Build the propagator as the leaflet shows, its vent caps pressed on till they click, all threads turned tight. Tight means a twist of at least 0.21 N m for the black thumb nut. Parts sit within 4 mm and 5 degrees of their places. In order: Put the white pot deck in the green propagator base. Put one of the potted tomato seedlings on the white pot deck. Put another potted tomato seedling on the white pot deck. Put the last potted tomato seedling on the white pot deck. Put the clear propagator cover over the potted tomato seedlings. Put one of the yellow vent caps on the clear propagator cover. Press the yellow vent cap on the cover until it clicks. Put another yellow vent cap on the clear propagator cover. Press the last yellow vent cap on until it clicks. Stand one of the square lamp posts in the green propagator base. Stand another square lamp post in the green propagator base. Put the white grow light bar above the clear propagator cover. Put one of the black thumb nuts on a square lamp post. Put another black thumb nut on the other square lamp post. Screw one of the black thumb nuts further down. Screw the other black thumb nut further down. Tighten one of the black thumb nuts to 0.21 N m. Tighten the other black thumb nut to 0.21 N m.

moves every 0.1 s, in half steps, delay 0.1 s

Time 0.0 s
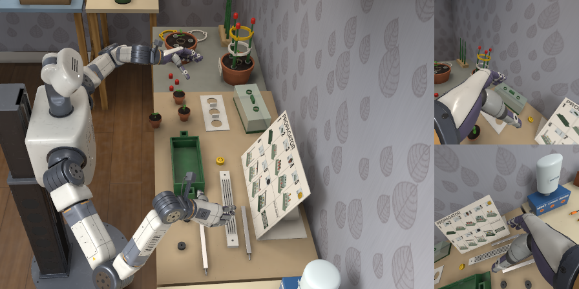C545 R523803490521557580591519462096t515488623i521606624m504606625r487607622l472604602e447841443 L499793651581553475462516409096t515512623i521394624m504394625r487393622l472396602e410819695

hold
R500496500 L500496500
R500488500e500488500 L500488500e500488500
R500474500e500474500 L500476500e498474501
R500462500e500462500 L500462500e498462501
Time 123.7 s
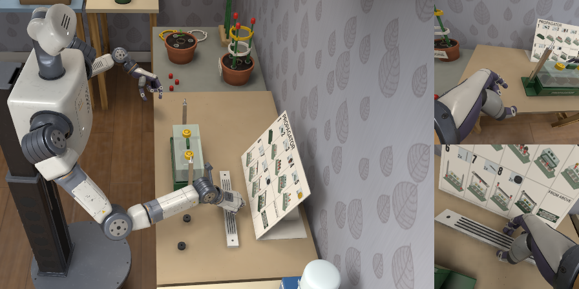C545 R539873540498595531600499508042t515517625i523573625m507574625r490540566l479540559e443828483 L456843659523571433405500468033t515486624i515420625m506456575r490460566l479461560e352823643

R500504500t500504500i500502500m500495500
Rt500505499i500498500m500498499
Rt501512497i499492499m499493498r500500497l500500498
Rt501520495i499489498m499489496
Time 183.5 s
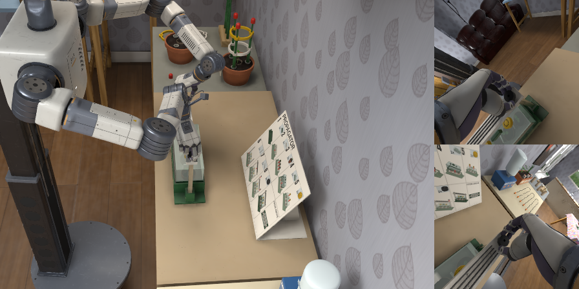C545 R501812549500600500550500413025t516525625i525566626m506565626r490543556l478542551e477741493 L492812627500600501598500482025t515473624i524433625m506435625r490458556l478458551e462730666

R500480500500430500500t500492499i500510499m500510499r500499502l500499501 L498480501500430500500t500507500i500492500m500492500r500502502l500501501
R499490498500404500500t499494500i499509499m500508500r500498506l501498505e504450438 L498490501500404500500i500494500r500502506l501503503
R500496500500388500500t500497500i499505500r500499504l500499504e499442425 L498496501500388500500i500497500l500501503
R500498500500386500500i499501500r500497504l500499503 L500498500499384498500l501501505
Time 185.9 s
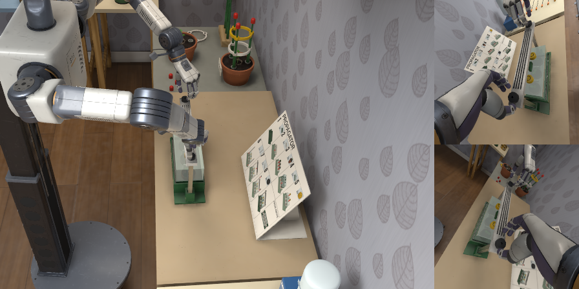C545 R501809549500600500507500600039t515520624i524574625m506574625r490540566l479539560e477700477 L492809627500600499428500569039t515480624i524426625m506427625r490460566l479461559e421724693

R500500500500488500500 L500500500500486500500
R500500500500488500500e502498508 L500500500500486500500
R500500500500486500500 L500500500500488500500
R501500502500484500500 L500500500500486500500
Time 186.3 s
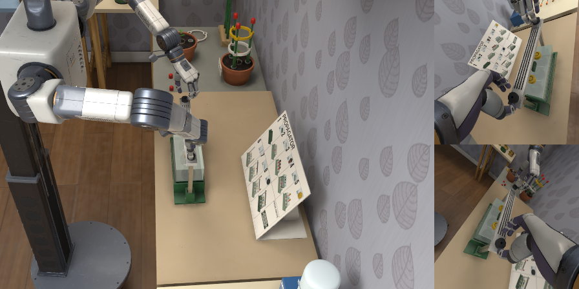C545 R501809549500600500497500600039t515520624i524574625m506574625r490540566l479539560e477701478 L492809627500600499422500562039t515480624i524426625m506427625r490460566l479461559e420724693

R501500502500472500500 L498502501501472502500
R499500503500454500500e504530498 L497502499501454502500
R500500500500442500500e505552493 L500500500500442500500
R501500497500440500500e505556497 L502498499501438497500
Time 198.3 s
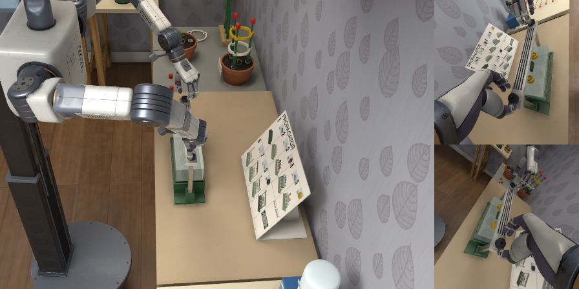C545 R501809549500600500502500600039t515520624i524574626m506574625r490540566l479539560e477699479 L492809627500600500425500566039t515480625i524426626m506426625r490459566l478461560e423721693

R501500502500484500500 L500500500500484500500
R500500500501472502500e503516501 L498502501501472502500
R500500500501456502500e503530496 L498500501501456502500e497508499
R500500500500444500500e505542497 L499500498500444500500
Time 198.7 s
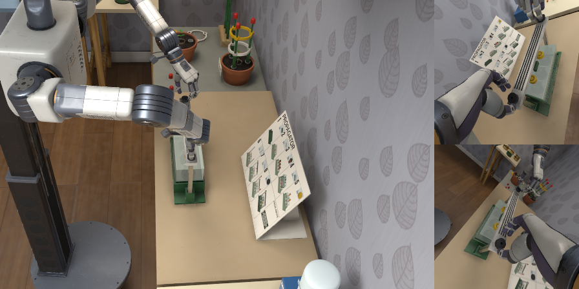C545 R501809549499600500485500599039t515520624i524574626m506574625r490540566l479539560e478702479 L492809627499600500415499552039t515480625i524426626m506426625r490459566l478461560e422722693

R500500500500440500500e505550496 L504498498499438498500
R500500500500424500500e507570505 L502500499500422500500
R502502499500404500500 L502500499500402500500
R502502499500390500500 L502500499500390500500
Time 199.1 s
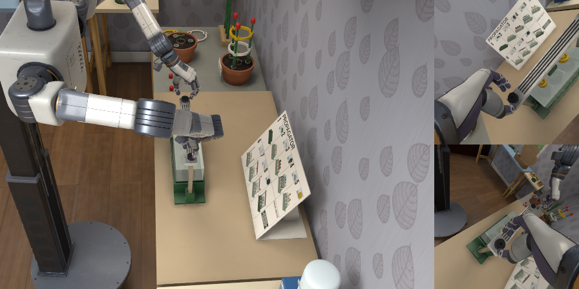C545 R501809549500600500439500579039t515520624i524574626m506574625r490540566l479539560e479715482 L492809627499600500400499504039t515480625i524426626m506426625r490459566l479461560e427727691

R501500502498384501500e509566573 L503500501500384500500e586540452
R499500503497384499500 L500502500502382499500
R499502498497384499500 L499502498503382501500
R500504500498396501500 L496506497501396502500e567542441
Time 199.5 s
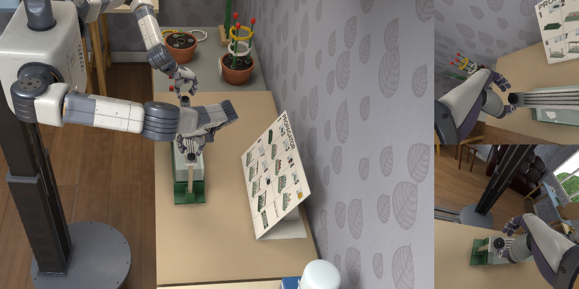C545 R501809549501600500400501509039t515520624i524574626m506574625r490540566l479539560e480724498 L492809627501600499429500429039t515480625i524426626m506426625r490459566l479461560e443736680

R498510501498414501500e496518557 L497512499501414502500
R499518503500442500500e494528529 L498518501501442502500
R499522503500468500500e494528514 L499524498501468502500
R498518501e497520508 L499518498501488502500
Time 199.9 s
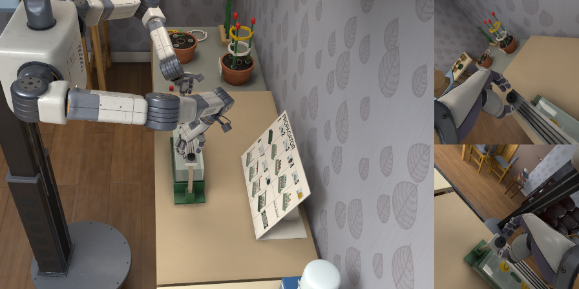C545 R501812549500600500410500456039t515520624i524574626m506574625r490540566l479539560e479728506 L492812627501600499476500403039t515480625i524426626m506426625r490459566l479461560e450741673

R498508501499496498500e500508504 L499510498501496502500
R500502500e501500502
R500500500500500500500
hold
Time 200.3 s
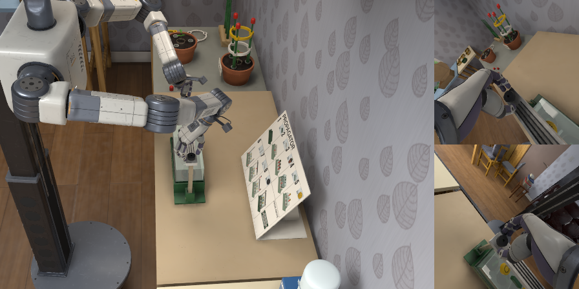C545 R501813549500600500412500453039t515520624i524574626m506574625r490540566l479539560e479730507 L492814627500600500479500402039t515480625i524426626m506426625r490459566l479461560e451742672

hold
hold
Re502484508
hold
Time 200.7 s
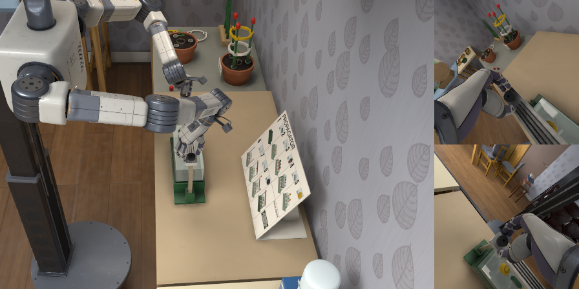C545 R501814549500600500411500453039t515520624i524574626m506574625r490540566l479539560e479729507 L492814627500600500479500402039t515480625i524426626m506426625r490459566l479461560e451742672

R500498500500502500500t500511500i500489500m500490500e502482508 L500500500500504500500t500488500i500511500m500510501
R501500497500508500500t500512500i500487500m500488500e501496497 L499500503500510500500t500487500i500513500m500511501
R505500496500518500500t500512500i500488500m500488500e501500493 L499500503500518500500i500512500m500511500
R502504495501530502500t501503499i499499499m500501499 L498502501500528500500t500494498i500502499m500502498l500500499
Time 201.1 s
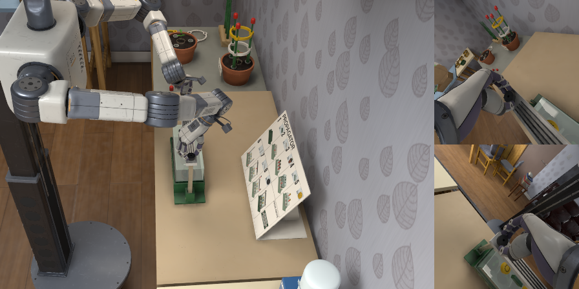C545 R501813549500600500409500459024t514526625i524565626m506564626r490540566l479539560e480727507 L492813627500600500472500404023t515473626i524435626m506435626r490459566l479461560e450741673

R501504497500544500500t502511496i499497498m500500498r500500498l500500498 L500504500500542500500t501485495i499504498m500503497r500500497l501500498
R500504500500560500500t504519494i498494497m500496497r500500497l501500497 L500502500500558500500t501478492i498508496m499506496l501500497
R500502500500576500500t504518494i499492497m500494497 L501502502500576500500m499508497r500500497
R500500500500592500500t503518495i498489497m500491497r500500497l501501497e499496425 L501500502500594500500i498512497m500510497r500500497l501500497e445458551
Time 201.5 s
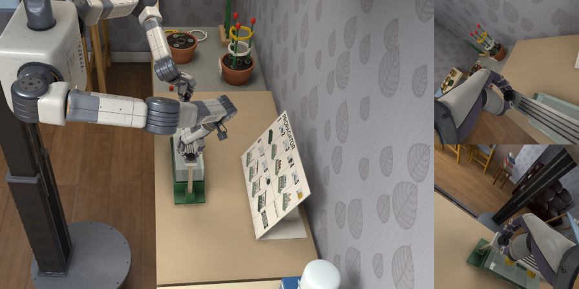C545 R501814548500600499400500499022t514529624i524566625m506566624r491540563l479539557e480728500 L492814627500600500437500422021t516470624i524434625m506434625r490459563l479461557e444738679

R499500498502604499500r500500497 L500500500498606501500t500482494
R499500498502608499500l500500498 L500500500498610501500r500500497l501499498
R500500500502608499500t504518495r500500497l500500498 L498500501499608498500t500481494r500500497l500500498
R500500500503604501500 L498500501499604498500e440460531
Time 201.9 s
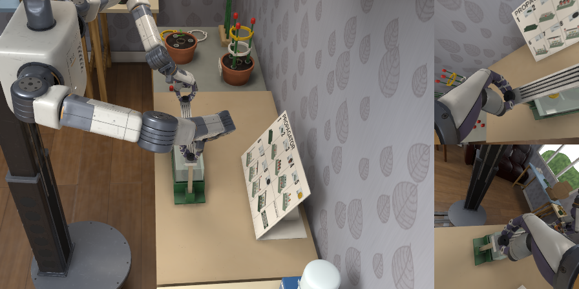C545 R501814548500600499426501568022t514529624i524565625m506565624r491540560l479539555e478726480 L492814627499600501401499488021t516471624i524435626m506434625r490460560l479461554e430729689

R500500500503600501500t505519494r499501497l500501498e482466426 L498500501498598501500i499510497r500499497l500500498
R500500500502594499500 L501500502498582501500
R500500500500592500500 L503500501497572499500
R498500501500578500500r500501499l500501498 L501500502498560501500i498510497r500499499l500499499
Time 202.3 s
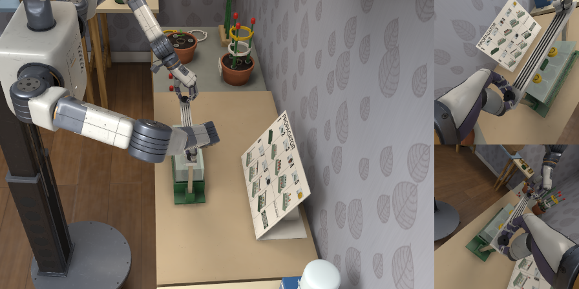C545 R501814548500600500487500599022t515529624i524566625m506565624r490541557l478540553e475717469 L492814627499600500412499548021t515471624i524435625m506434625r490459557l479461552e424722692

R498498501500564500500 L501500502498552501500e524466495
R498498501502548499500t503516495i499491497m499494498r500501499 L503500501500542500500
R500500500502530499500t503514496i499492498m500495499r500501499 L503500501500530500500r499499499l500499499
R500500500500520500500t503512497r500502499 L500500500500520500500
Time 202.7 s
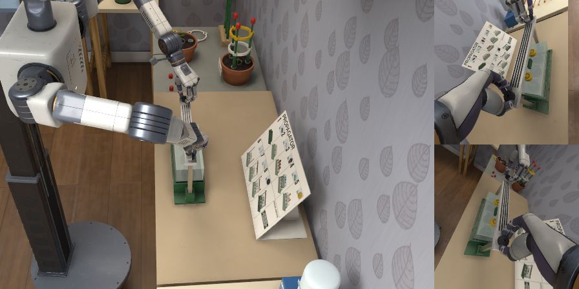C545 R501814548500600501523499597022t515529624i524566625m506565624r490542556l478541551e476706473 L492814627499600500431500572021t515471624i524435625m506434625r490458556l478459551e429717691

R500498500500516500500e505484515 L500500500500518500500e502502499
R499498503500514500500 L500500500500518500500
R499500503500514500500e504480522 L498500501500518500500
R501500502500518500500e501488511 L500500500502522499500
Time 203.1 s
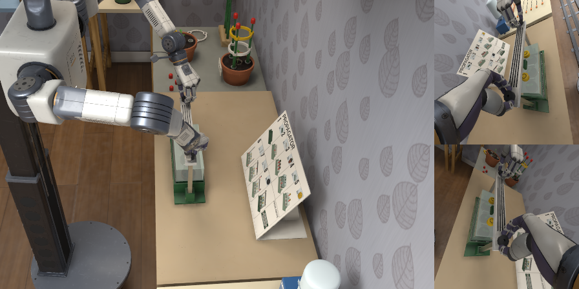C545 R501814549500600501533499594022t515528624i524566625m506565625r490543556l478541551e477702478 L492814627500600500440500580021t515471624i524435625m506434625r490457556l478459551e429717690

R501500497497528499500e499496498 L500500500502532499500
R500500496497536499500 L499500498500540500500e504518498
R500500496496552502500 L499500498500554500500
R498500496498572501500 L498500501500580500500e530534483
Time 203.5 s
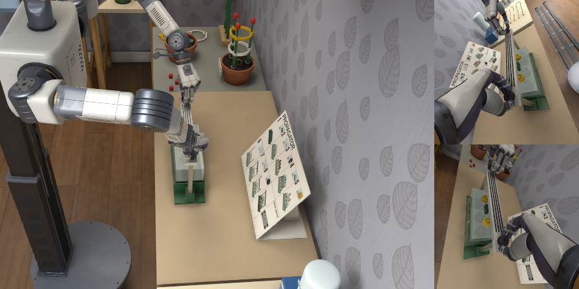C545 R501814548500600500554500584022t515528624i524566625m506565625r490543556l478541551e477701478 L492814627500600501465499594021t515471624i524435625m506434625r490457556l478459551e431721690

R501500502500588500500t503515496 L500500500500600500500
R502500504502600499500t503514496e506560488 L502500499498606501500
R499500503500608500500t503516495i498491497m499494497e503608474 L502500499500610500500
R498500496501610502500t504518494i498490497m499493497e498618487 L499500498502610499500e577508447
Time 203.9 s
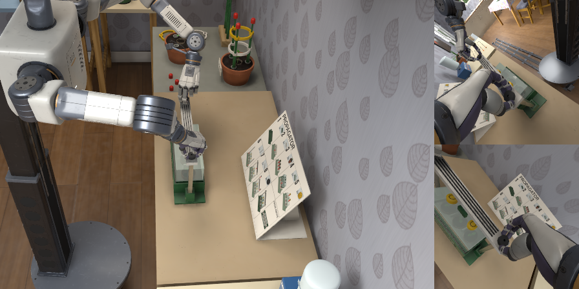C545 R502814549501600500595499530022t515528624i524566625m506565625r490543556l478541551e478713476 L492814627500600499538501593021t515471624i524435625m506434625r490457556l478459551e443727683

R498500496500610500500t504519494 L499500498502612499500
R500498500500610500500 L501500502503612501500
R502498504500610500500e499582558 L500500504503610501500e564496440
R502500504500610500500 L500500504502610499500
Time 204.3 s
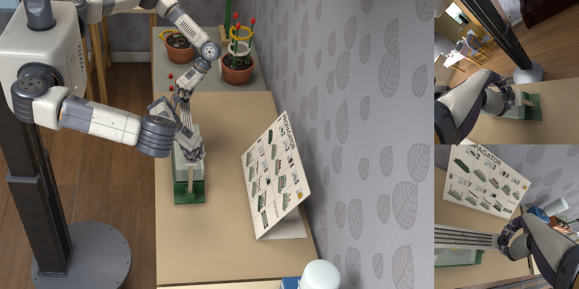C545 R501814548500600500589500454021t515529624i524566625m505564624r490543556l478541551e478731484 L492814627500600499592500539021t515471624i524435625m506434625r490457556l478459551e457728671

R500500500499602498500e497550563 L500498500502604499500
R500498500499584498500 L500498500502584499500
R500498500500556500500t502516495m500495498 L501500502502556499500
R500498500500526500500t502512497i498492498m501496499 L501498502502528499500
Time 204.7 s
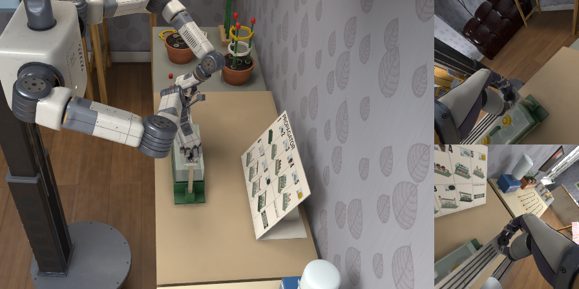C545 R501814548500600500547500412021t515529624i524566625m505564624r490543556l478541551e477740494 L492814627500600499598500479021t515471624i524435625m506434625r490457556l478459551e464726664

hold
hold
R500500500500500500500
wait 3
Re490530494
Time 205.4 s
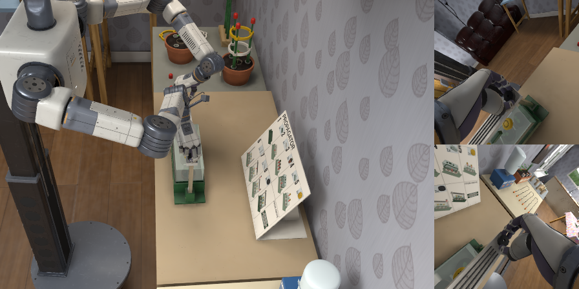C545 R501814548500600500544500410022t515528624i524566625m506565625r490543556l478541551e477740495 L492814627500600500597500475021t515471624i524435625m506434625r490457556l478459551e464726664

Re480558490
Re474566488
Re472560493 Le504492498
Re476550496
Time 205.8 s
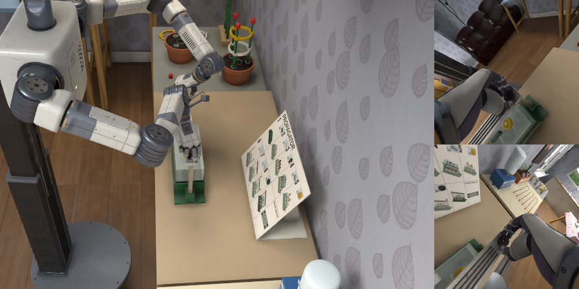C545 R501814548500600500544500410022t515528624i524566625m506565625r490543556l478541551e472752492 L492814627500600500597500475021t515471624i524435625m506434625r490457556l478459551e464726663

hold
hold
R500498500
hold
hold
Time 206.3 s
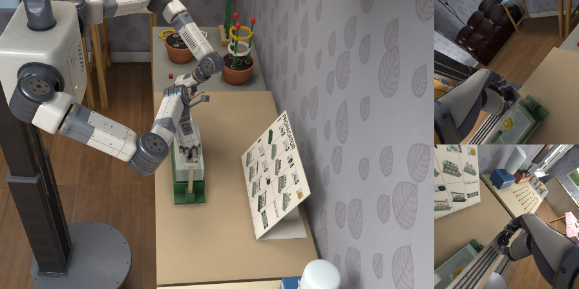C545 R501814548500600500544500410022t515528624i524566625m506565625r490543556l478541551e471756492 L492814627500600500597500475021t515471624i524435625m506434625r490457556l478459551e464726663

R498492501500498500500t501508498i499495499m500497499 L497494499500496500500t500488497i499507498m500506498
R499486503500490500500t500501500i500499500m500499500 L497486499500490500500t500498500i500501500m500501500
R499478503500472500500t500498500i500502500m500502500e515464484 L497478499500474500500t500502500i500498500m500498500
R500476500500452500500t500496500i500504500m500504500e520446468 L497476499500452500500t500503500i500496500m500496500
R499482498500422500500t500493500i500508500m500508500r500499501l500499501e517440443 L500482500500420500500t500507500i500492500m500492500r500501501l500501501
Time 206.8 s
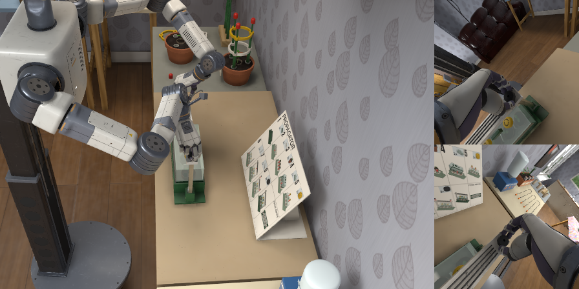C545 R501811549500600500556500417026t515526624i524567626m506566625r490543556l478541551e473749489 L492811627500600500599500489025t515473625i524433626m506433626r490457556l478459551e462724666

R497492499500396500500i500506500m500507500r500499502l501498503e507446421 L500490500500396500500t500508500i499493500r500503503l501502503
R499496498500382500500r500498506l501498505e492454406 L500496500500384500500t500505500m500496500r500502506l501502505
R500498500500380500500r500499504 L498500501500382500500
R498500501500380500500r500498506e479448406 L498500501500380500500r500500503e424494563
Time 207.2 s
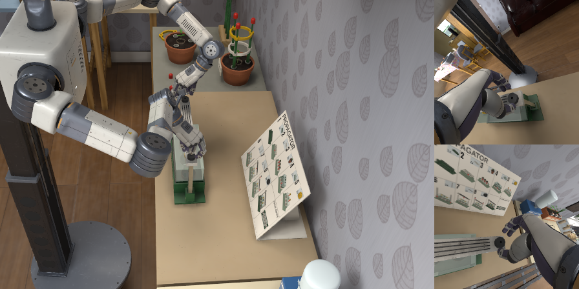C545 R501809548500600500597500477039t515520624i524574626m506574625r490542560l479539555e473739471 L492809627500600501581500558039t515480625i524426626m506426626r490460560l479461555e451725677

R497500499500378500500r500499505l500501503 L498500501499378498500r500500502l500500502
R499500498501378502500e482432435 L500500500499380498500r500500502
R500500500501384502500l500500503 L498500501499386498500r500500502l500500502
R503498501503420501500r500500501e504430489 L500500500499422498500r500500502l501500502
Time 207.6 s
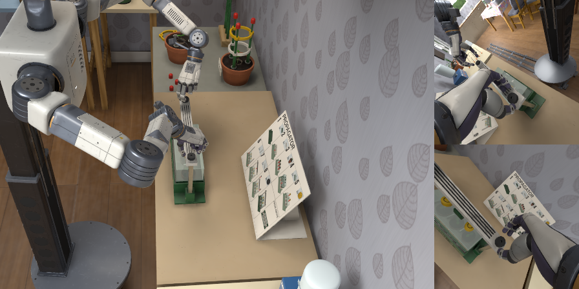C545 R501809548500600499580501560039t515520625i524574626m506574625r490540565l479540558e470725458 L492809627499600501508499600039t515480625i523426626m506426626r490460563l478461557e434723688

R503498501504462500500 L500500500497462499500r500500502
R503500501503482501500 L502502499499482498500r500500502
R504502498500486500500 L502502499500486500500l500500501
R502502499500486500500 L500500500500486500500e495492503
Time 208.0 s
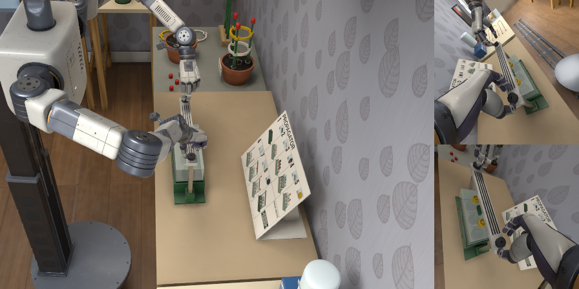C545 R501809549500600500559500581039t515520625i524574626m506574625r490540566l479539559e471719459 L492809627500600500479500598039t515480625i523426626m506426626r490460566l479461559e430722690

R500500500500486500500 L498500501500486500500
R500500500500486500500 L498500501500486500500
R500500500500484500500 L500500500500486500500
R501500502500484500500 L502500499499484498500
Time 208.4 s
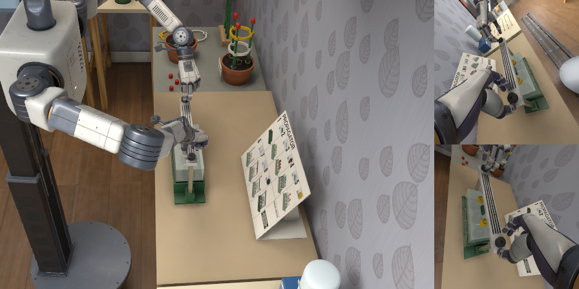C545 R501809548500600500550499587039t515520625i524574626m506574625r490540566l479539559e472714462 L492809627499600500469500595039t515480625i523426626m506426626r490460566l478461560e428721691

R501500502500486500500 L500500500500484500500e496492502
R500500500499486503500 L498500501500486500500
R498500501499486503500 L500500500500486500500
R498500501500484500500 L498502501500486500500
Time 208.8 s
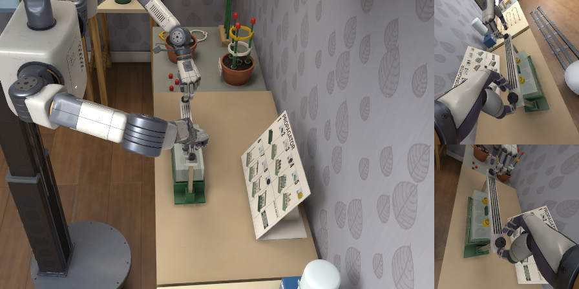C545 R501809548500600500540500592039t515520625i524574626m506574625r490540566l479539559e475705468 L492809627500600500459500591039t515480625i523426626m506426626r490460566l478461560e427720691

R502500504501486497500e507478528 L501500502500486500500
R507500505500488496500e494536474 L500500500500486500500
R502500499500484500500e479586428 L501498497502482499500
R497500490499472503500e474596428 L501498497502474499500
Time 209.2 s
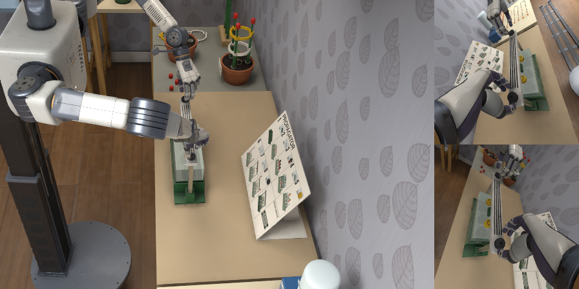C545 R502809550502600500531499595039t515520625i524574626m506574625r490540566l479539559e474711465 L492809628499600500449500586039t515480625i523426626m506426626r490460566l478461560e426719692

R497500490499462503500e475590452 L501498497500464500500e487496506
R497500499500456500500e481582474 L497502499500458500500e485504505
R501498502500456500500e482574486 L498500501500458500500
R499502503500456500500e489566501 L499504503498458501500e480522505
